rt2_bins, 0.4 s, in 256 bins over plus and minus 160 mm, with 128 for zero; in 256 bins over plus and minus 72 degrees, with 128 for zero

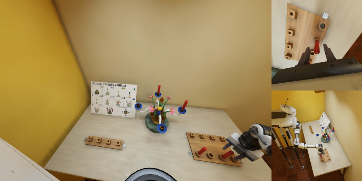R 627 -401 886, 0 0 -100, -69 -72 0, 45. Base. Camera 250 32 1484, 73 29 -62, 37 -93 0

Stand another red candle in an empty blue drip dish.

0 128 128 123 128 128 128 244 128 128 128
